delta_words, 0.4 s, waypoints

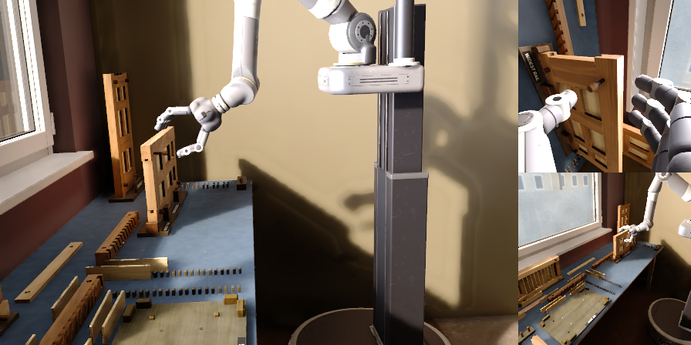R -282 224 1624, -84 54 7, -53 -84 12, 81, tips 0 -53 176, 30 51 178, 0 51 179, -30 51 178. Base. Camera 529, -1 21 98, 100 4 0

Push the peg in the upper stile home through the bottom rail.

R left 25 up 21 ccw 5 tipright 26 open 1t500500500i500500500m500500500r500500500 B500500500
